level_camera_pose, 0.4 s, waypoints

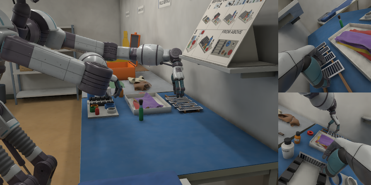R -175 383 1470, 3 99 15, 98 -6 18, 28, tips 22 34 153, 30 82 155, 6 82 154. L 232 405 1557, 1 100 -2, -13 2 99, 63, tips 21 -16 153, 30 -100 154, 6 -101 154. Base. Camera 455, 0 25 97, 100 2 0
R456596618503599515598494518028t500500500i500500500m500500500 L558601639501600498487502599063t500500500i500500500m500500500 B500500500

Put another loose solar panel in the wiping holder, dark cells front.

R456591617503599514598494518028 Lt500499500
